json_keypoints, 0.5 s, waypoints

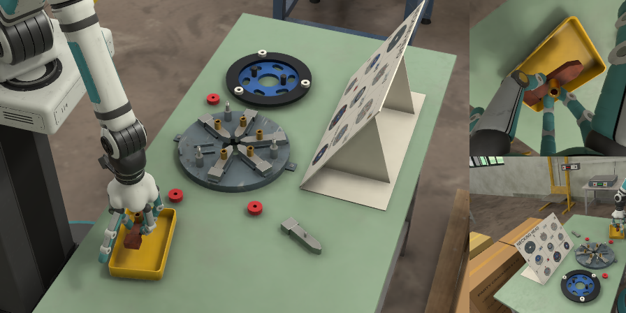R 393 -205 872, 0 1 -100, 100 9 0, 17, tips 0 -17 148, 112 -36 129, 9 13 144, -8 14 144, -112 -36 129. Base. Camera 963 -1196 2108, -24 69 -68, 95 31 -2
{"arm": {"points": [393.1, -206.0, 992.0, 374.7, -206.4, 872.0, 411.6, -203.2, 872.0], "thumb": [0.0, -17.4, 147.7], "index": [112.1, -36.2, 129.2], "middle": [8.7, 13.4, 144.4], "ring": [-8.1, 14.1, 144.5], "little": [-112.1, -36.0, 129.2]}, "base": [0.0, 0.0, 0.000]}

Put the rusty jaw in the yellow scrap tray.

{"arm": {"points": [393.6, -205.6, 946.9, 382.6, -207.5, 826.9, 404.3, -203.6, 826.9], "thumb": [0.0, 3.8, 134.8], "index": [112.0, -36.2, 129.3], "middle": [1.7, -2.8, 133.6], "ring": [-3.2, 4.1, 138.6], "little": [-112.0, -35.9, 129.3]}, "base": [-0.1, 0.1, 0.000]}
